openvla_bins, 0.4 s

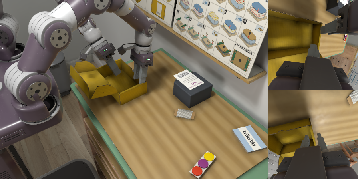R 22 -48 1106, -8 85 52, 52 48 -70, 30. L -73 -75 1117, 52 80 30, 36 11 -93, 0. Base. Camera 814, -6 -74 -67

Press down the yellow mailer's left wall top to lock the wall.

128 127 127 128 128 128 80 128 126 131 131 124 131 14 128 128 128
